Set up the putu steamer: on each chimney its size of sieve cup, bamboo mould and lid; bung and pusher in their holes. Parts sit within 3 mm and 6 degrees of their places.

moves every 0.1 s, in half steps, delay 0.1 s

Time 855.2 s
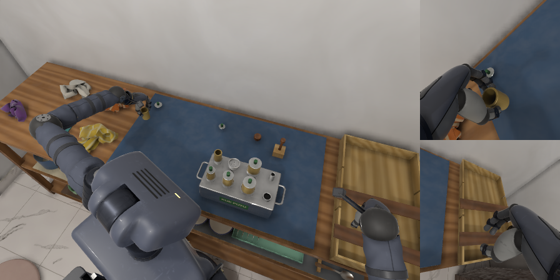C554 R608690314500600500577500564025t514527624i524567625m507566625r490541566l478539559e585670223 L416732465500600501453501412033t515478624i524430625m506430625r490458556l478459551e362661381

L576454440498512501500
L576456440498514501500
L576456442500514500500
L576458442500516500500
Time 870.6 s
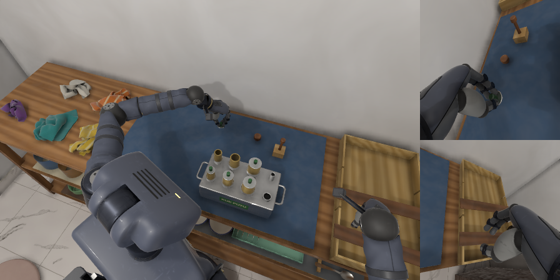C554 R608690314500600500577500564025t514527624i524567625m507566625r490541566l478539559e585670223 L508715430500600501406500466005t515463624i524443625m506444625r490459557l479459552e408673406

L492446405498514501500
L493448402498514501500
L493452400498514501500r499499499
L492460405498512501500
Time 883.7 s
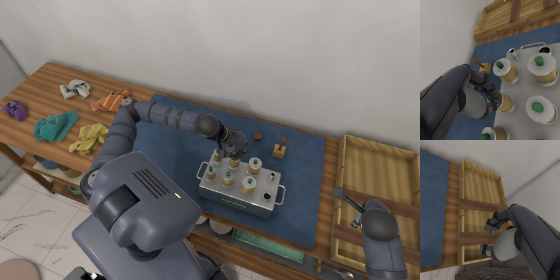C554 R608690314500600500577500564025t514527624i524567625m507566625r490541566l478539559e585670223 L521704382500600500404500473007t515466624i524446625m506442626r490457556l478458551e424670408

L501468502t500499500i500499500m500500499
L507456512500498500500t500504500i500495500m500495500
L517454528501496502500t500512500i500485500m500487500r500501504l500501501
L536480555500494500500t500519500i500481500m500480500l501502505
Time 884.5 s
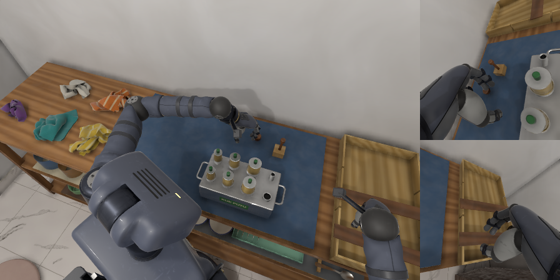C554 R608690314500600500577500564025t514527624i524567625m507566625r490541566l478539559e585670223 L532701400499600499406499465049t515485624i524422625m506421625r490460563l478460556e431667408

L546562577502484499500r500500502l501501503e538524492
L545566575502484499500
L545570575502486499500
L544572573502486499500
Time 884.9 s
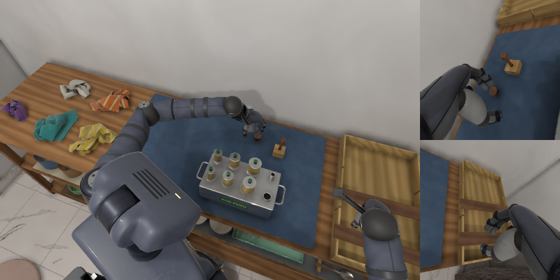C554 R608690314501600500577500564025t514527624i524567625m507566625r490541566l478539559e585670223 L542714417499600499411499454050t515485624i524421625m506420625r490459566l479461559e439672406

L540574568502486499500
L538572561502488499500
L533568554502490499500
L524560542
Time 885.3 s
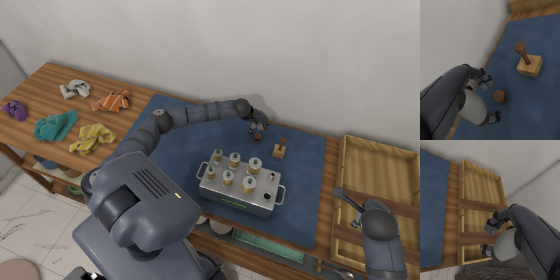C554 R608690314501600500577500564025t514527624i524567625m507566625r490541566l478539559e585670223 L551729431499600499416498446050t515485624i524421625m506420625r490459566l479461559e451678402

L517550528503496497500
L510534515
L502522506502498499500
L501510502
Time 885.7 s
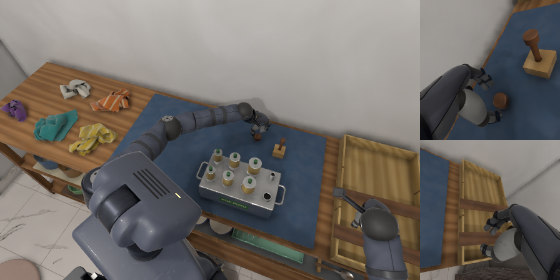C554 R608690314500600500577500564025t514527624i524567625m507566625r490541566l478539559e585670223 L554739437500600500417500444050t515485624i524421625m506420625r490459566l479461559e458683398

hold
hold
hold
L497508499
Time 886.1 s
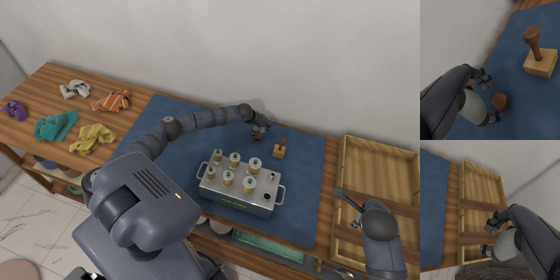C554 R608690314500600500577500564025t514527624i524567625m507566625r490541566l478539559e585670223 L554740437500600500417500444050t515485624i524421625m506420625r490459566l479461559e459683397

L497516499t500498500i500502500m500503500
L500524500t500495500m500502500
L500528500t500497500i500503500m500503500
L499522498t500495500i500505500m500505500e501504497
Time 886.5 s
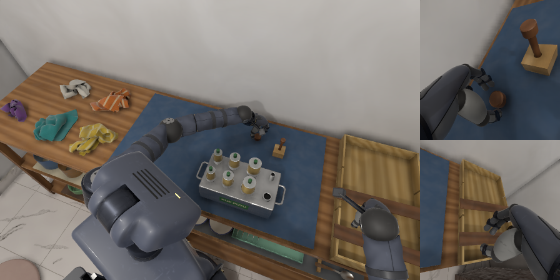C554 R608690314500600500577500564025t514527624i524567625m507566625r490541566l478539559e585670223 L554744437499600500417500444045t515483624i524422625m506422625r490459566l479461559e459685397

L500514500t500496500i500505500m500505500
Lt500496500i500505500m500505500
L500504500t500496500i500505500m500505500
L500502500t500496500i500505500m500505500
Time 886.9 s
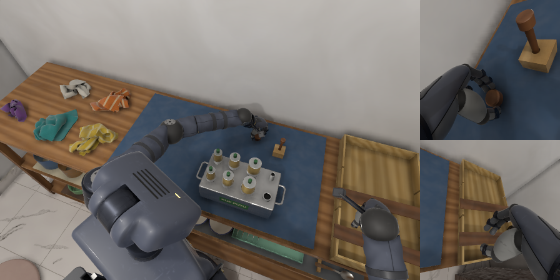C554 R608690314500600500577500564025t514527624i524567625m507566625r490541566l478539559e585670223 L554747437500600500417500444035t515478624i524428625m506428625r490459566l479461559e460686396

Lt500496500i500505500m500505500
L500502500t500501500i500501500m500502500
Lt501495499i499502499m500502499
Lt501489497i499505498m500504498r500500497l500500498
Lt501484496i499507498m500506498l501500497
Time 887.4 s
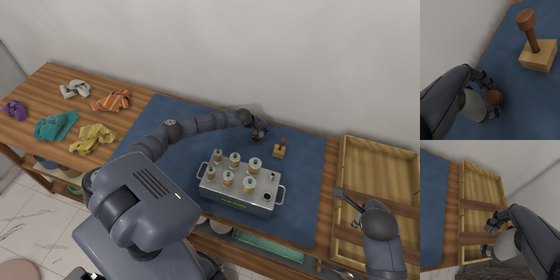C554 R608690314500600500577500564025t514527624i524567625m507566625r490541566l478539559e585670223 L554747437500600500417500444031t515478625i524431626m506432625r490459566l479461559e460686396

L500498500r500500497
L499484498r500500497l501499497
L498468494i499507499
L499452479500502500500r500500497l500500498
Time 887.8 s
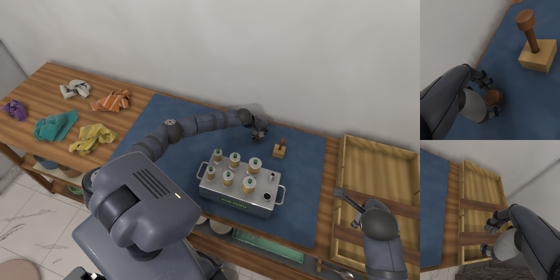C554 R608690314500600500577500564025t514527624i524567625m507566625r490541566l478539559e585670223 L554746437500600500417500444029t515476624i524431625m506432625r490459562l479461556e459685396

L498442460500504500500t501487497r500499497l500500498
L495432442500506500500
L497426429498506501500r500499497l500499498e475470518
L497424422498506501500e480464516
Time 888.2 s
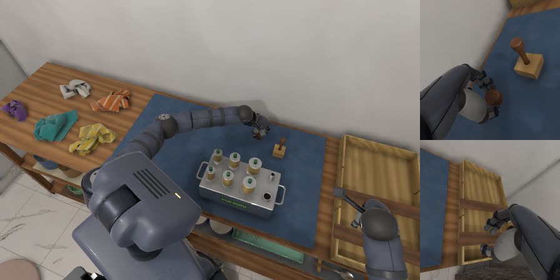C554 R608690314500600500577500564025t514527624i524567625m507566625r490541566l478539559e585670223 L554734429500600501416500446029t515475624i524431626m506432625r490459559l479460553e454681400

L498426420498508501500
L497430418498510501500r500499499l500499499
L496432416498510501500
L495434412499510503500
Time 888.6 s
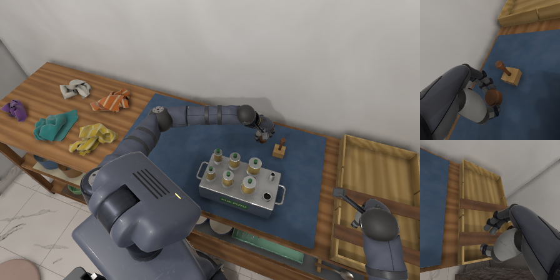C554 R608690314500600500577500564025t514527624i524567625m507566625r490541566l478539559e585670223 L553718411500600500413500451029t515475624i524431626m506432625r490458557l478459552e451675403

L496438410499510503500
L498440409500510500500
L497444407500510500500e519470495
L497450405498510501500e521466494
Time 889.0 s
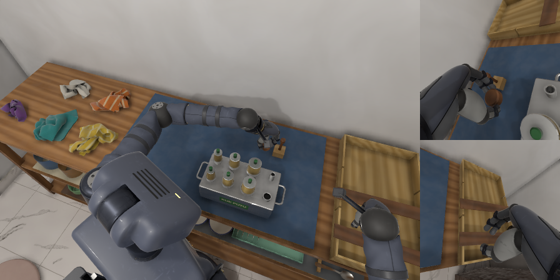C554 R608690314500600500577500564025t514527624i524567625m507566625r490541566l478539559e585670223 L552704392500600501410500457029t515475624i524431626m506432625r490457557l478459551e453669403

L495456401498510501500
L494468398498510501500
L496482397498510501500
L497512401501508502500
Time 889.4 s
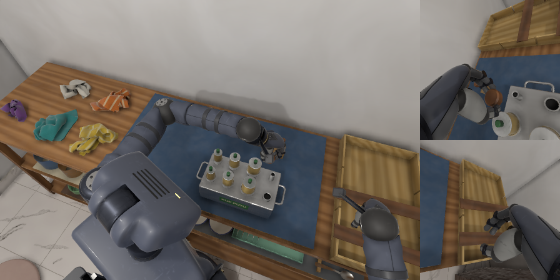C554 R608690314500600500577500564025t514527624i524567625m507566625r490541566l478539559e585670223 L551694370500600500407500464029t515475624i524431626m506432625r490457557l478459551e459663401

L496538410500508500500
L496564433498508501500
L498578460498506501500
L497570482e500534496
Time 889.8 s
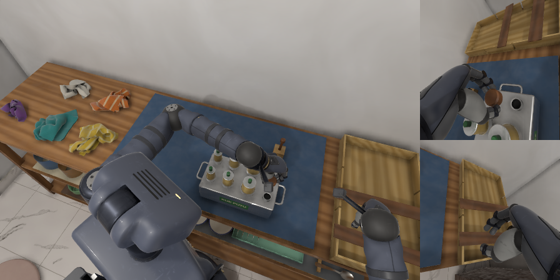C554 R608690314500600500577500564025t514527624i524567625m507566625r490541566l478539559e585670223 L550702351500600500405500470029t515475624i524431626m506432625r490457557l478459551e466667396

L497556493500502500500
L499538498500502500500
L499524498
L500510500
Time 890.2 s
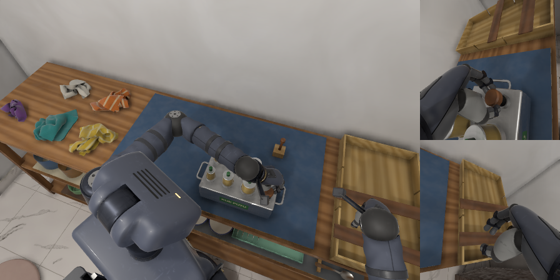C554 R608690314500600500577500564025t514527624i524567625m507566625r490541566l478539559e585670223 L550715348499600500404499472029t515475624i524431626m506432625r490457557l478459551e466674396

hold
hold
hold
L500502500
L501506502
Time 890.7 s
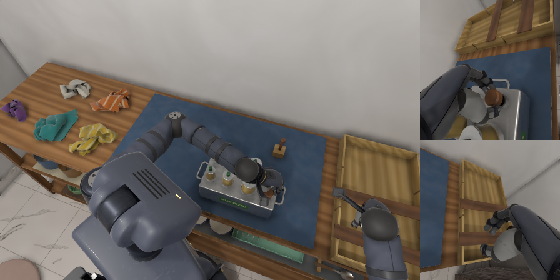C554 R608690314500600500577500564025t514527624i524567625m507566625r490541566l478539559e585670223 L550716348500600500404500472029t515475624i524431626m506432625r490457557l478459551e466675396

L499508503
L498510501i499508498m500507497r499499499
L499510498
L500510500
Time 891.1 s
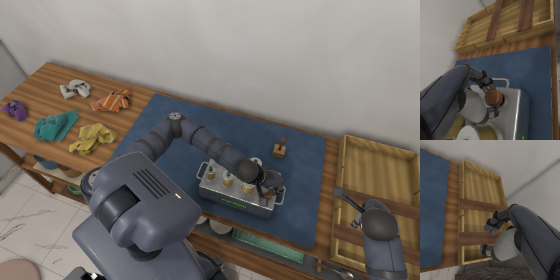C554 R608690314500600500577500564025t514527624i524567625m507566625r490541566l478539559e585670223 L550718349499600500404499472029t515476624i524432625m506432625r490457556l478459551e466676396

L500512500
L500512500
L500510500
L500508500
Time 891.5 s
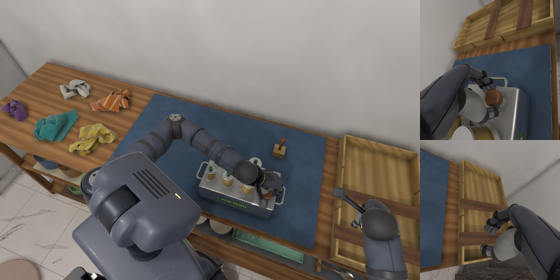C554 R608690314500600500577500564025t514527624i524567625m507566625r490541566l478539559e585670223 L550720349500600500404500472029t515476624i524432625m507432625r489457556l478459551e465677395

hold
hold
Li499507498m499506498
L498498501t501494499i500503499m500503499
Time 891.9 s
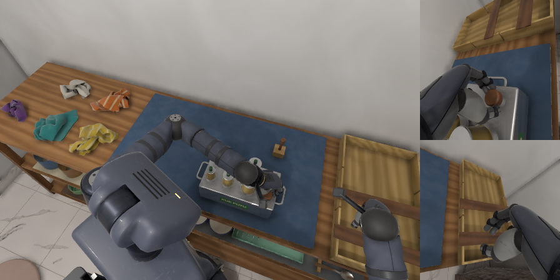C554 R608690314500600500577500564025t514527624i524567625m507566625r490541566l478539559e585670223 L550721349500600500404500472029t515476624i524432625m506432625r489457556l478459551e465678395

Lt500501500i500499500m501500500
L500496500t500502500i500498500m501498500
L500494500t500503500i500497500m500497500
L499484498t500503500i500496500m500496500
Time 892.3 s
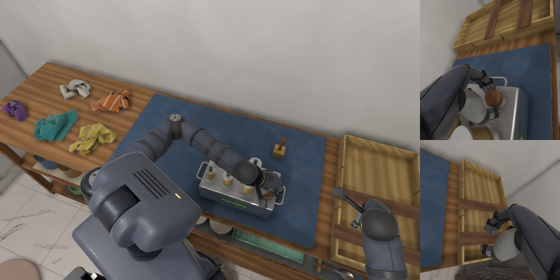C554 R608690314500600500577500564025t514527624i524567625m507566625r490541566l478539559e585670223 L550721349500600500404500472033t515478624i524430625m507430625r489457556l478459551e465678395

L501470502t500501500i500498500m500499500r500500501
L506458517t500499500r500500503l500501503
L515454539500498500500m499500500r500502506
L526460565500496500500t500499500r500501503l501503504e493470509
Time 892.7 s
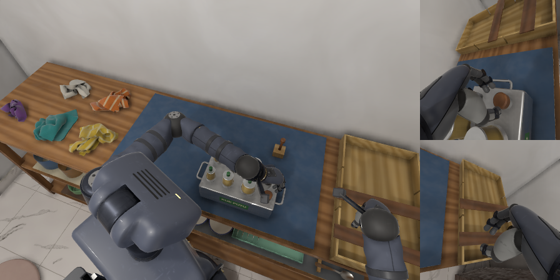C554 R608690314500600500577500564025t514527624i524567625m507566625r490541566l478539559e585670223 L551714351500600500404500472036t515479624i524427625m507429625r490457558l478459553e465675396

L533468584500494500500r501503504l501501504e489472511
L537476593500492500500r500501504l501501504e492480507
L538482597502492499500r500501505
L538486597501490497500r500500502
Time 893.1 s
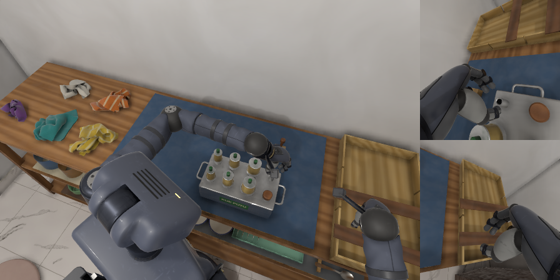C554 R608690314500600500577500564025t514527624i524567625m507566625r490541566l478539559e585670223 L559707370499600500406499467036t515479624i524427625m506428625r490460564l479461558e464669398

L540488596501490497500r500500502l500500501
L540496596500490500500l500500501
L538502597500490500500
L538508595501492497500e525492486
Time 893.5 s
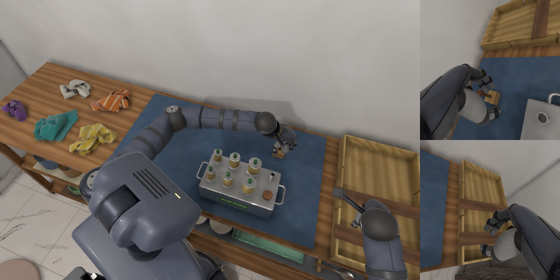C554 R608690314501600500577500564025t514527624i524567625m507566625r490541566l478539559e585670223 L567706391499600499408499460036t515479624i524427625m506428625r490460566l478461559e466668397

L537516593501492497500
L535528583502492499500
L530540570502494499500
L520546548502496499500
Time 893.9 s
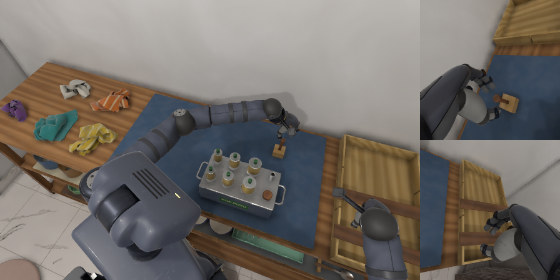C554 R608690314501600500577500564025t514527624i524567625m507566625r490541566l478539559e585670223 L575710410500600499411499455036t515479624i524427625m506428625r490460566l478461559e473667392

L511544528502496499500
L504534511
L501522504
L502510499
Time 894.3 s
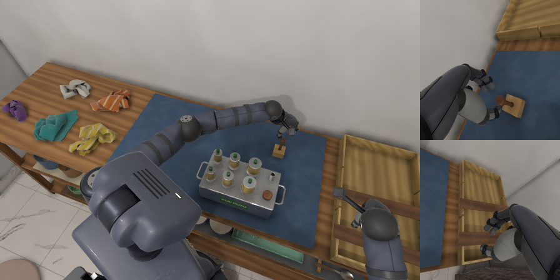C554 R608690314500600500577500564025t514527624i524567625m507566625r490541566l478539559e585670223 L577718416500600500412500453036t515479624i524427625m506428625r490460566l478461559e477671388

hold
hold
hold
L497508499
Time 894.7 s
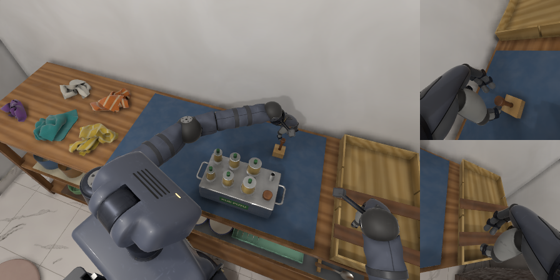C554 R608690314500600500577500564025t514527624i524567625m507566625r490541566l478539559e585670223 L578719416500600500412500453036t515479624i524427625m506428625r490460566l478461559e478672387

L497518499t500498500i500503500m500502500
L498526501t500496500i499502500m500501500r500500499
L498528501t500498500i500503500m500502500r500500499
L498524501t500496500i500505500m500504500r501500500
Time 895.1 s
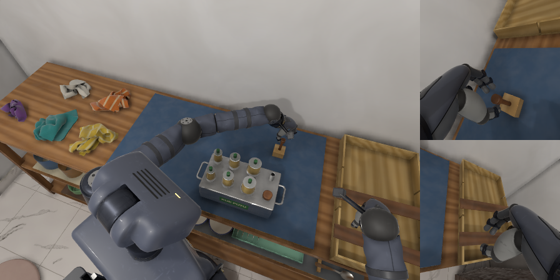C554 R608690314500600500577500564025t514527624i524567625m507566625r490541566l478539559e585670223 L577723416500600500412500453032t515476624i524430625m506429625r490460566l478461559e477674387

L499516498t500497500r500500501
L499508498t500496500i500505500m500504500
L500504500t500497500i500505500m500504500
Lt500497500i500505500m500504500
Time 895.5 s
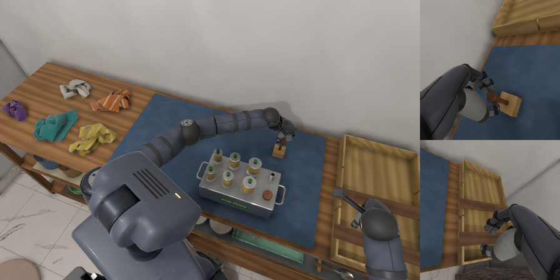C554 R608690314500600500577500564025t514527624i524567625m507566625r490541566l478539559e585670223 L577727416500600500412500453023t515472624i524435625m506434625r490460566l478461559e477676387

L500502500t500497500i500505500m500504500
Lt500496500i500505500m500504500
Lt500499500i500505500m500504500
Lt500498499i499501499m500500499r500500499
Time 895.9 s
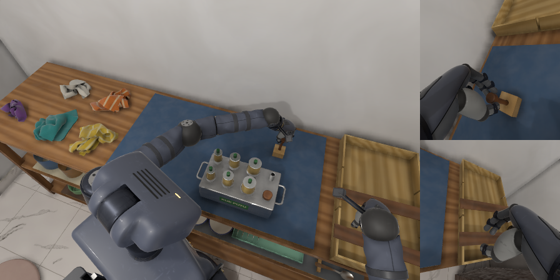C554 R608690314500600500577500564025t514527624i524567625m507566625r490541566l478539559e585670223 L577727416500600500412500453016t515470624i524440626m506438625r490460566l478461559e477676387

Lt500492498i499503499m500502499r500500498l500499499
L500498500t501485496i499504498m500504498r500500497l501500497
L500486500i499506498m500505498r500500497l501499497
L500468500t501487496i498508497m500507497r500500497
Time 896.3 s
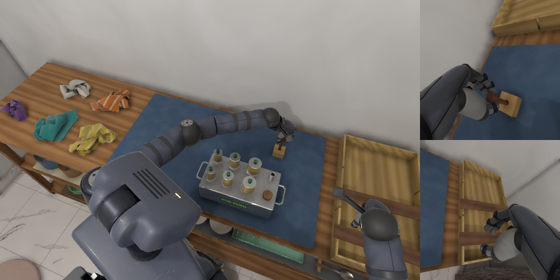C554 R608690314500600500577500564025t514527624i524567625m507566625r490541566l478539559e585670223 L577727416500600500412500453014t515468624i524441625m506438625r490460564l479461558e477676387

L497448499r500500497l501499498
L495436493r500500497l500500498e492464514
L487430471500502500500r500500497l500500498
L478430446500506500500
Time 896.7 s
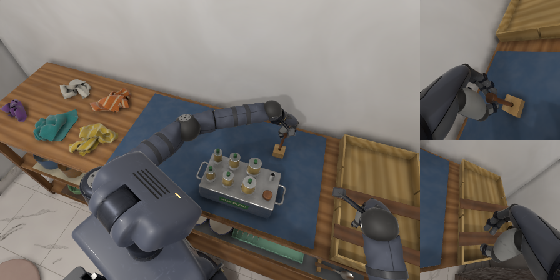C554 R608690314500600500577500564025t514527624i524567625m507566625r490541566l478539559e585670223 L577715414500600500412500453014t515468624i523441625m506438625r490460561l479460555e476671389

L471434430500510500500t502487496i499507498r500499497l500499498
L468440425500512500500
L466448421498512501500
L467450418498512501500r500499498l500499498e476478515
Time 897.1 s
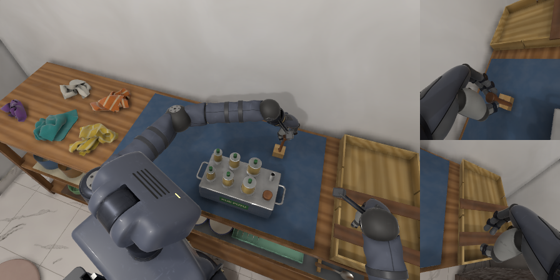C554 R608690314500600500577500564025t514527624i524567625m507566625r490541566l478539559e585670223 L570701399501600501408501460014t515468624i524441625m506438625r490459558l478459553e469666395

L467452416498512501500e483472513
L466456415499512503500
L467464418499510503500r499498499
L470472426500508500500
